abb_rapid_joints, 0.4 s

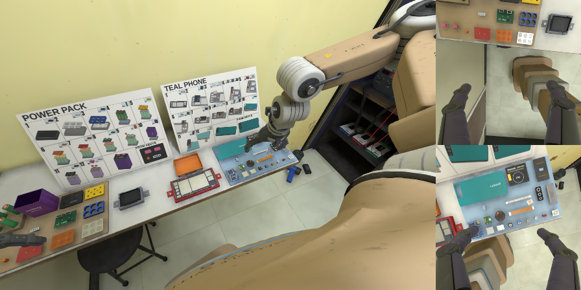R joints 113 57 -129 131 -69 -19 -85, 334 -380 139, 23 -12 -97, -43 -90 1, 102, tips 0 -60 146, 0 59 147. L joints 132 43 -129 124 -67 19 -105, 329 307 236, 0 0 -100, 0 -100 0, 126, tips 0 75 146, 0 -74 147. Torso joints 553. Base. Head -30 50. Camera 84 -40 619, 55 -33 -77, -51 -86 0
T_ROB_R: MoveAbsJ [112.6,57.0,-128.8,130.6,-68.7,-19.0,-85.2], vmax, fine, tool0;
T_ROB_R: g_MoveTo 102.1;
T_ROB_R: Set_thumb [0.0,-59.9,146.0];
T_ROB_R: Set_index [0.0,58.8,146.7];
T_ROB_L: MoveAbsJ [131.6,43.4,-128.5,124.3,-67.3,19.0,-105.2], vmax, fine, tool0;
T_ROB_L: g_MoveTo 126.1;
T_ROB_L: Set_thumb [0.0,74.6,146.0];
T_ROB_L: Set_index [0.0,-74.0,146.6];
Set_torso [553.3];
Set_base [0.0,0.0,0.0];
Set_head [-30.5,49.8];

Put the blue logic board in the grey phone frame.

T_ROB_R: MoveAbsJ [94.1,42.2,-123.1,126.3,-63.5,-34.8,-88.3], vmax, fine, tool0;
T_ROB_R: g_MoveTo 75.9;
T_ROB_R: Set_thumb [0.0,-49.7,146.2];
T_ROB_R: Set_index [0.0,40.7,141.8];
T_ROB_L: MoveAbsJ [131.8,43.5,-128.4,124.4,-67.3,19.2,-105.2], vmax, fine, tool0;
Set_torso [552.0];
Set_base [0.2,0.2,0.0];
